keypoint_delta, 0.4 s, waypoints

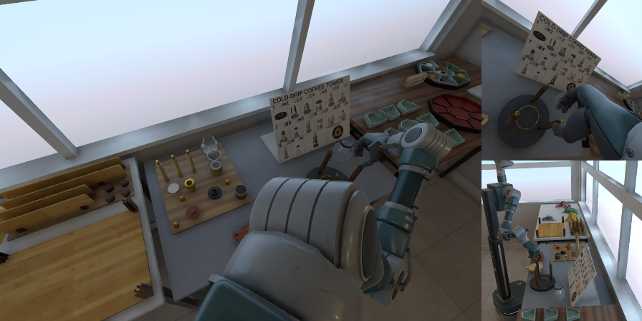R 408 568 436, 0 100 0, -10 0 99, 29, tips 15 25 124, 24 69 126, 6 68 126, -10 40 66, -21 39 59. Base. Head -61 53. Camera 804, 0 80 60, 100 0 0

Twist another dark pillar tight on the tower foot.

R532517514502500497501499506t500500501i500500500m500500500r500500500l500500500 B500500500 E501500
